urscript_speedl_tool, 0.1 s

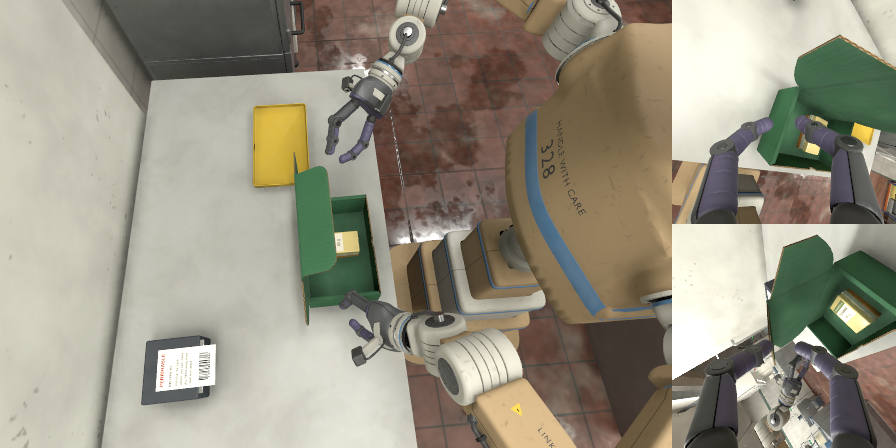R 9 608 397, -53 45 -72, 59 80 6, 25, tips 0 -21 146, 0 20 146. L 32 718 106, -51 81 28, -44 -53 72, 25, tips 0 21 146, 0 -21 146. Base. Camera 867, 1 93 38, 100 -1 0

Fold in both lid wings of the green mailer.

speedl(in_tool([0.092, -0.001, -0.042, -0.41, -0.06, 0.39]), a=5) # right
rq_move(205) # right
set_thumb([0.000, 0.000, 0.000]) # right
set_index([0.000, 0.000, 0.000]) # right
speedl(in_tool([0.062, 0.017, -0.079, -0.12, -0.43, -0.93]), a=5) # left
rq_move(204) # left
set_thumb([0.000, 0.000, 0.000]) # left
set_index([0.000, 0.000, 0.000]) # left
set_base([0.000, 0.000, 0.00])
